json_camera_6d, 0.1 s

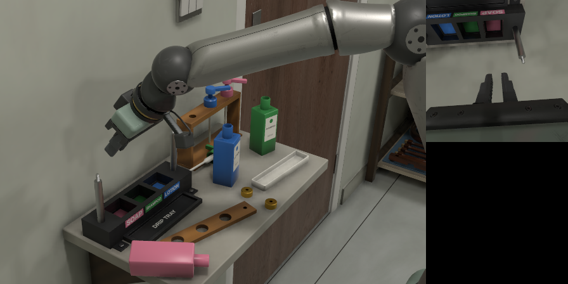R -174 7 1114, -52 53 67, -53 41 -74, 15. Camera 742, 2 -87 -50
{"arm": {"position": [-0.174, 0.007, 1.114], "rotation": [0.667, 0.742, -0.069, -0.531, 0.408, -0.742], "gripper": 0.015}}

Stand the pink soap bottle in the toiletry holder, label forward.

{"arm": {"position": [-0.170, 0.007, 1.115], "rotation": [0.671, 0.739, -0.064, -0.524, 0.411, -0.746], "gripper": 0.015}}
